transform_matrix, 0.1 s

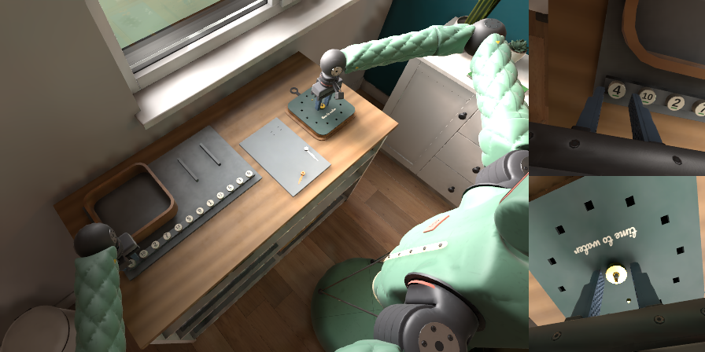R 698 -321 45, 0 0 -100, 21 98 0, 35. L 729 573 52, 0 1 -100, -8 -100 0, 33. Base. Camera 303 452 968, 32 -36 -88, -73 -69 1
right matrix: -0.978 0.210 0.004 0.698 0.210 0.978 0.000 -0.321 -0.004 0.001 -1.000 0.045; gripper: 0.035
left matrix: 0.997 -0.079 -0.001 0.729 -0.079 -0.997 0.005 0.573 -0.001 -0.005 -1.000 0.052; gripper: 0.033
base: 0.000 0.000 0.000

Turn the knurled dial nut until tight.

right matrix: -0.977 -0.213 0.003 0.698 -0.213 0.977 0.001 -0.321 -0.003 0.000 -1.000 0.044
left matrix: 0.997 -0.080 -0.001 0.729 -0.080 -0.997 0.005 0.573 -0.001 -0.005 -1.000 0.052
